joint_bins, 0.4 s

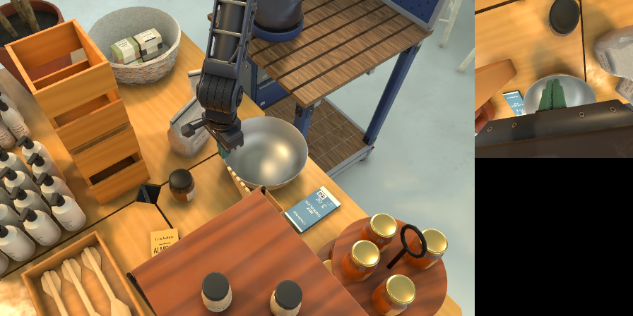R joints -40 29 -2 111 2 40 37, 653 329 920, 0 0 -100, 0 -100 0, 1. Camera 973 831 1758, -33 -46 -82, -81 59 0

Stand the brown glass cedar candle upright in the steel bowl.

134 132 128 123 128 129 122 93
